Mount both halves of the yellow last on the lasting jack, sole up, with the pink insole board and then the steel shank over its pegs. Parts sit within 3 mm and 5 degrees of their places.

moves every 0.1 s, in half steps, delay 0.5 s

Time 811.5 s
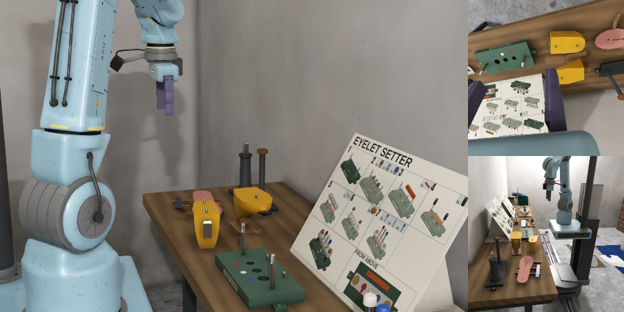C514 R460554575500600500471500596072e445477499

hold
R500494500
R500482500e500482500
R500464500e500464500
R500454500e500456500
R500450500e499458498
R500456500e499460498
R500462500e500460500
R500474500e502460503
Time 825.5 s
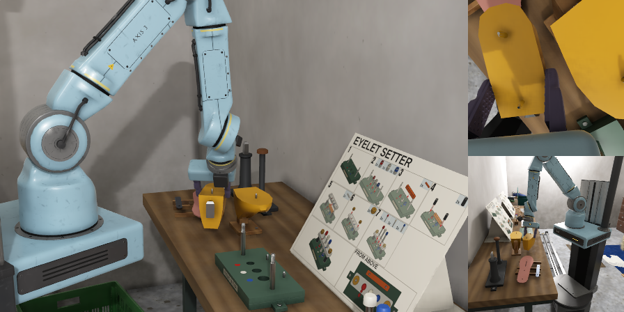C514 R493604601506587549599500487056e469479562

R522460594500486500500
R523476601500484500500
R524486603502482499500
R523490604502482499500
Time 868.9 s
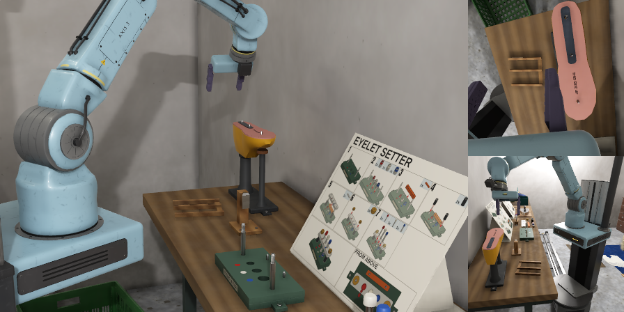C514 R500556669486588545596500529072e454484590

hold
hold
hold
hold
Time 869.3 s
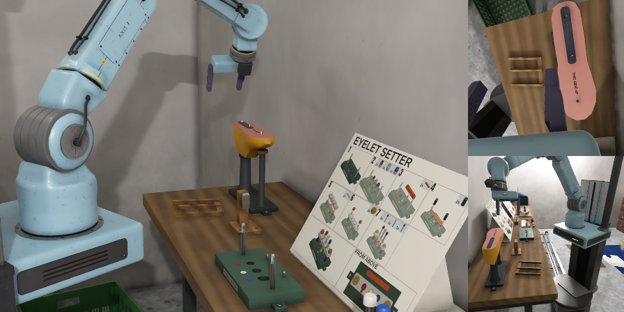C514 R500556669486588545596500529072e454484590

hold
hold
hold
hold
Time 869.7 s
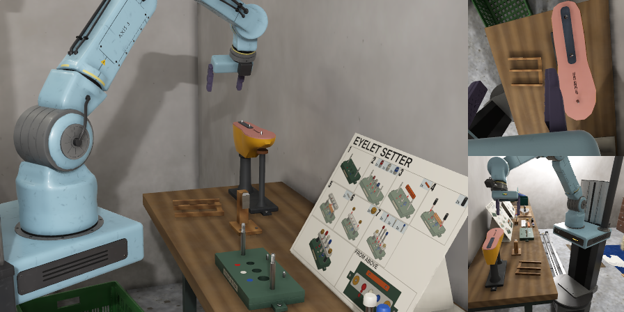C514 R500556669486588545596500529072e454484590

done
